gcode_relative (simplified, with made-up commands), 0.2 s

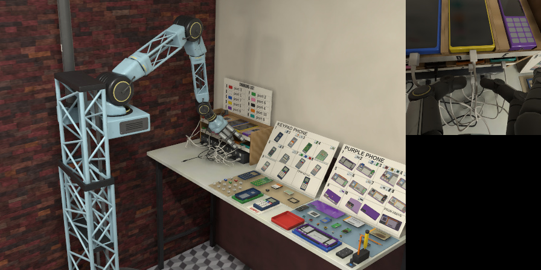R 812 109 128, 60 -10 -79, -10 -99 5, 26, tips 0 -26 157, 30 125 157, 0 24 160, -30 124 157. Camera -784 -1840 1063, 55 76 -34, 81 -58 1

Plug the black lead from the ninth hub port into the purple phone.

G91 G1 X6.7 Y0.5 Z-17.1 A0.0 B0.0 C0.0 S20.3
M100 (thumb) 0.0 1.0 -1.0
M100 (index) 0.0 -2.9 1.9
M100 (middle) 0.0 -3.9 -2.1
M100 (ring) 0.0 -1.9 1.9
